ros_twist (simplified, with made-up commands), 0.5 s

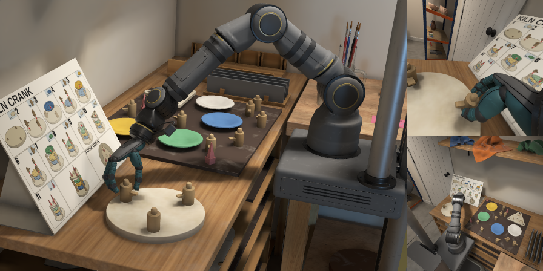R 492 346 912, -23 31 -92, 78 63 2, 36, tips 13 15 104, 18 64 106, 3 63 106. Base. Camera -5 1542 1589, 24 -89 -39, -96 -28 6

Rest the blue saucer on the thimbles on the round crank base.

twist: {linear: {x: -0.015, y: -0.150, z: 0.074}, angular: {x: -0.24, y: 0.08, z: 0.11}}
gripper: {position: 0.020}
thumb: {thumb_x: 0.001, thumb_y: 0.020, thumb_z: -0.001}
index: {index_x: 0.000, index_y: -0.022, index_z: -0.001}
middle: {middle_x: 0.000, middle_y: -0.017, middle_z: 0.000}
cmd_vel: {linear: {x: 0.000, y: 0.000}, angular: {z: 0.000}}
